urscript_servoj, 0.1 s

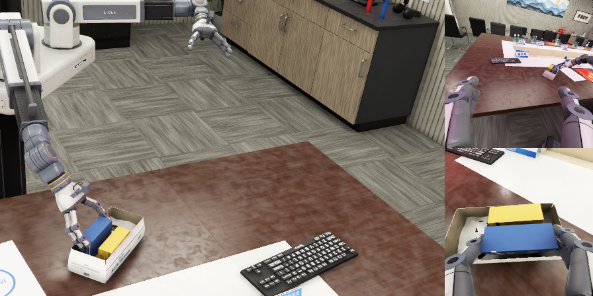R joints 50 74 124 40 -49 25, 551 -588 89, 68 -6 -73, -9 -100 0, 103, tips 0 -60 146, 12 60 147, -12 60 147. L joints 27 94 94 70 -90 12, 618 201 366, 45 -82 -34, -85 -52 12, 126, tips 0 75 145, 12 -74 147, -12 -74 147. Torso joints 666. Camera 1098 -1781 1119, -17 86 -49, 96 26 12
servoj([0.8769, 1.2984, 0.124, 0.6935, -0.8503, 0.4407]) # right
rq_move(46) # right
set_thumb([0.000, -0.060, 0.146]) # right
set_index([0.012, 0.060, 0.147]) # right
set_middle([-0.012, 0.060, 0.147]) # right
servoj([0.4716, 1.6368, 0.094, 1.2252, -1.5626, 0.2010]) # left
rq_move(0) # left
set_thumb([0.000, 0.075, 0.145]) # left
set_index([0.012, -0.074, 0.147]) # left
set_middle([-0.012, -0.074, 0.147]) # left
set_torso([0.666])

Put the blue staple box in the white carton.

servoj([0.8647, 1.2788, 0.128, 0.6991, -0.8268, 0.4361]) # right
rq_move(76) # right
set_thumb([0.000, -0.040, 0.147]) # right
set_index([0.012, 0.043, 0.148]) # right
set_middle([-0.012, 0.043, 0.148]) # right
